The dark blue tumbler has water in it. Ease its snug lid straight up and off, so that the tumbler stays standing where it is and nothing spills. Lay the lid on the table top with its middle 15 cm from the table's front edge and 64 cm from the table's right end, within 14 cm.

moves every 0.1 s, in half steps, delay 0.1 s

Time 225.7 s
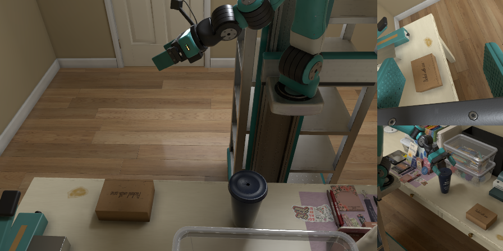C542 R479612443415551511522517596094e580551469

hold
R511506493494504500500
R527516482485510499500
R547528467475518498500
R563540456466526499500
R577550447460530499500
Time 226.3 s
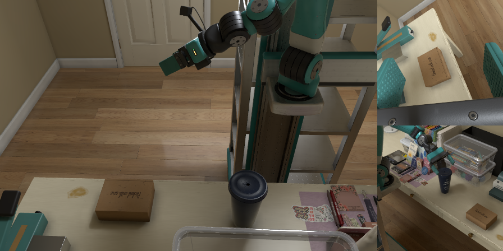C542 R488618437416553512534532588094e581551467

R584554444456534498500
R587558442453534497500
R590564439452536499500
R587564442452536499500
R585564440453536497500
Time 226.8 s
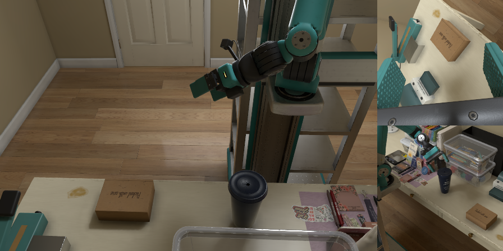C542 R511633421421559514556563553094e581553455

R587566442451536496500
R589570441448538497500
R587570442448538497500
R585570442448538497500
R585572442444540496500
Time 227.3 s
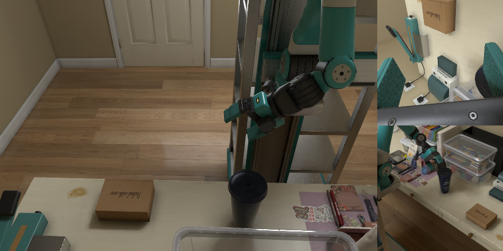C542 R533651406425566511566575499094e586559438

R582572443442542497500
R574568449442542497500
R570568449442542497500
R559562454440542497500
R554558459440542497500
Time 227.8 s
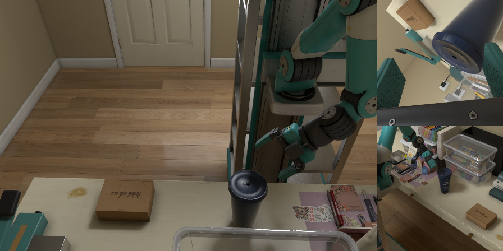C542 R553669392429570502554557438094e597568422

R544552464442542497500
R536548468442542497500
R523538476446540497500
R514528484453534497500
R506520489463526498500
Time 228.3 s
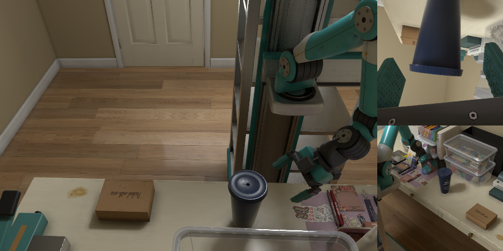C542 R561680384429570493524516404094e603577414

R503512492473520499500
R497508495481514500500
R497508497490508499500
R496506499
R498502499498500499500
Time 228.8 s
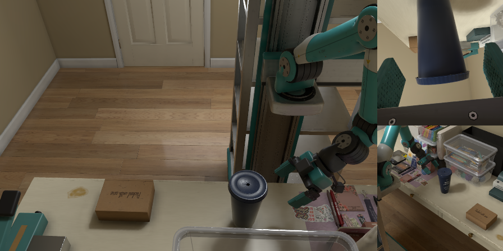C542 R560683383428569491513500401094e604579412

hold
hold
R477512505499500504500
R451524509500500506500
R432524507500500506500
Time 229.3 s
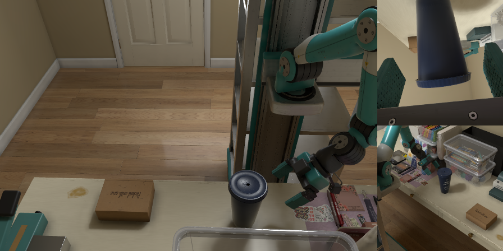C542 R555685384427567490513500401094e602582409

R428514501500500506500
R434508497498500506500
R448504493499500504500
R466500495
R478498497
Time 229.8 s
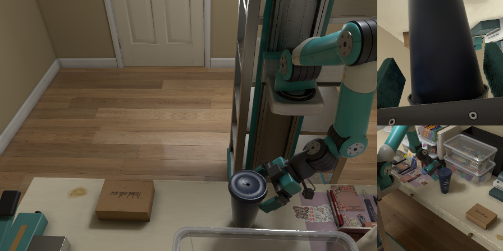C542 R540688384424564490513500401094e592586404

R490498499
hold
R500500500
hold
R500500500500500500460
R500500500500500500460
R500500500500500500460
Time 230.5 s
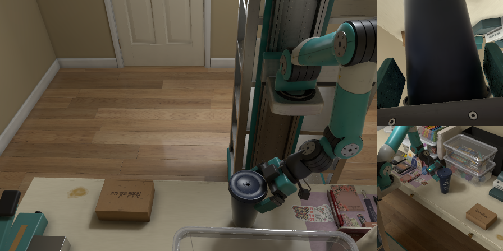C542 R539687383424564490513500401089e590585404

R500500500500500500460
R500500500500500500490
R500500500499500497490
R500502500500500494490
R502502501501500490490
